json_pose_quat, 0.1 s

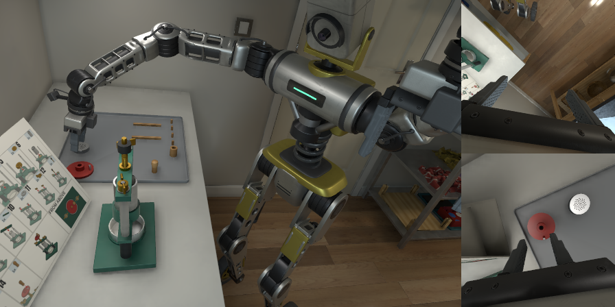R 535 -470 125, 12 -11 -99, -67 -74 0, 44. L 415 342 535, 0 0 -100, 0 100 0, 110. Base. Camera 813 385 739, -62 -53 -57, -72 67 17
{"right": {"position": [0.535, -0.470, 0.125], "rotation": [0.032, 0.929, -0.360, 0.076], "gripper": 0.044}, "left": {"position": [0.415, 0.342, 0.535], "rotation": [0.001, -0.001, 1.000, 0.000], "gripper": 0.110}, "base": [0.000, 0.000, 0.000]}

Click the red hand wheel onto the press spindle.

{"right": {"position": [0.535, -0.481, 0.090], "rotation": [0.032, 0.935, -0.342, 0.082]}}
